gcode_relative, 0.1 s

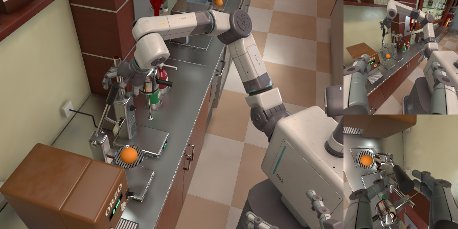R 501 -503 1514, 43 -42 -80, 56 -57 60, 48, tips 0 -33 146, 12 32 147, -12 32 147. L 350 118 1630, -6 -95 -32, -100 7 0, 126, tips 0 75 145, 12 -74 147, -12 -74 147. Camera 684 276 2203, -31 -62 -72, -89 45 1

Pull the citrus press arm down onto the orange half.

T1 G91 G1 X-12.1 Y12.9 Z-11.5 A0.0 B0.0 C0.0 S48.1
